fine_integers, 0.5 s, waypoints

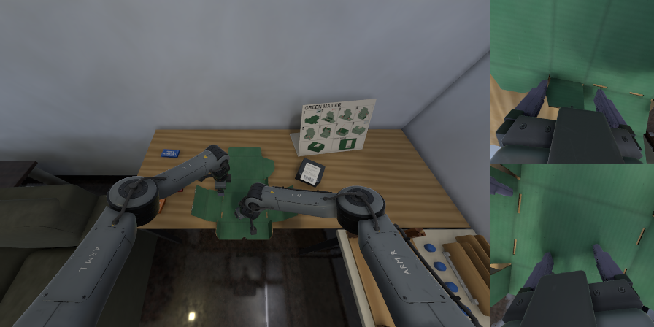R 471 1 18, 23 11 -97, 42 -91 0, 79. L 598 120 48, 10 7 -99, -100 0 -10, 92. Base. Head 0 57. Camera 230 0 828, 54 0 -84, 0 -100 0
47084,88,1775,-29895,-6632,-3859,7941,59755,12033,4843,-21389,21335,-316,9233,0,0,0,14,10004

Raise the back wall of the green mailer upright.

47072,87,775,-29884,-6636,-4018,7977,56318,12083,8425,-22025,22102,-199,6497,2,-1,1,36,9993
